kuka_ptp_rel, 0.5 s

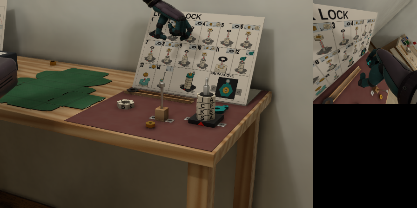R joints 52 42 4 76 137 -42 -107, 421 -525 188, 0 0 -100, -7 -100 0, 27, tips 17 18 106, 16 75 107, 6 44 75, -10 40 66, -21 39 59. Torso joints 745. Base. Camera -1031 -537 465, 95 4 -32, 5 -100 1

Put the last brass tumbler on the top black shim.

PTP_REL {A1 -6.29, A2 -3.50, A3 0.94, A4 4.99, A5 -1.89, A6 0.17, A7 7.33}
GRIP(20.1)
SET_thumb({thumb_x 0.0, thumb_y 3.4, thumb_z 0.1})
SET_index({index_x 0.1, index_y -3.0, index_z 0.1})
